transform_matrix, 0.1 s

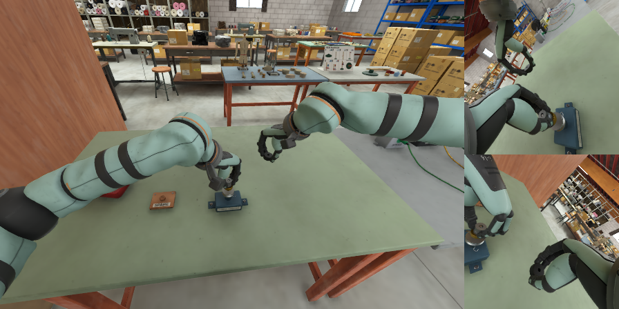R 554 -168 134, 0 0 -100, 91 42 0, 19, tips 12 23 104, 20 54 105, 5 55 105. L 500 -52 97, 0 0 -100, -64 77 0, 9, tips 12 -28 105, 20 -49 106, 5 -51 105. Base. Camera 197 -13 443, 76 -11 -64, -13 -99 3
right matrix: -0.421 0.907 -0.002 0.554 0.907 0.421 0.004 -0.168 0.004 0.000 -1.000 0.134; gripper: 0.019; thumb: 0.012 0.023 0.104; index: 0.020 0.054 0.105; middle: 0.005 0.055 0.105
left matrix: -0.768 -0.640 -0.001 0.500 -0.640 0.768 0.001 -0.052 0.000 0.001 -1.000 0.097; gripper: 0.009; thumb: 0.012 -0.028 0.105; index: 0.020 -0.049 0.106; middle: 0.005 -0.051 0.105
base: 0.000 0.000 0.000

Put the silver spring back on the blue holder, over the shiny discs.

right gripper: 0.004; thumb: 0.013 0.035 0.101; index: 0.019 0.049 0.103; middle: 0.006 0.049 0.103
left matrix: -0.768 -0.640 -0.001 0.500 -0.640 0.768 0.001 -0.051 0.000 0.001 -1.000 0.086; gripper: 0.000; thumb: 0.013 -0.039 0.101; index: 0.018 -0.042 0.104; middle: 0.005 -0.045 0.103
